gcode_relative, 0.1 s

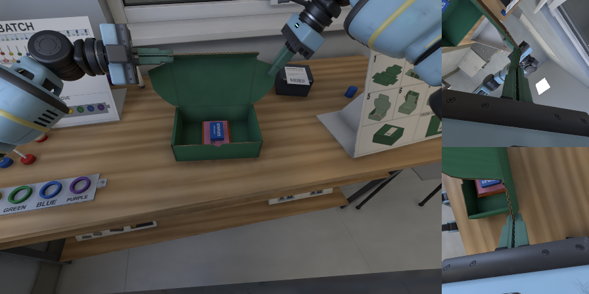R 673 -171 945, 0 49 -87, 100 0 0, 2. L 641 90 1004, 18 -98 -11, 55 1 83, 2. Base. Camera 217 -4 1204, 62 -4 -79, -6 -100 0

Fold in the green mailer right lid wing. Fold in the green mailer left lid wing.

T1 G91 G1 X0.0 Y0.0 Z0.0 A0.0 B0.0 C0.0 S0.0
T2 G91 G1 X-1.8 Y-0.1 Z-5.9 A0.0 B-9.2 C0.0 S0.3
